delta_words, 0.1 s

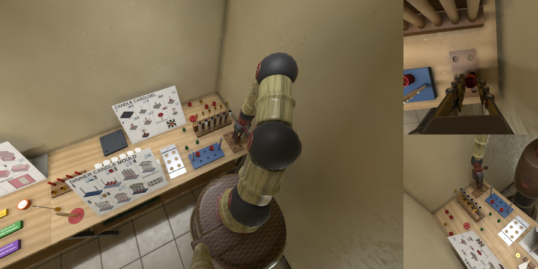R 247 987 542, 0 100 1, 93 0 36, 30. Base. Camera 1854, 0 87 50, 100 0 0

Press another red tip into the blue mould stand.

R left 23 up 30 near 41 ccw 4 close 14 B500500500
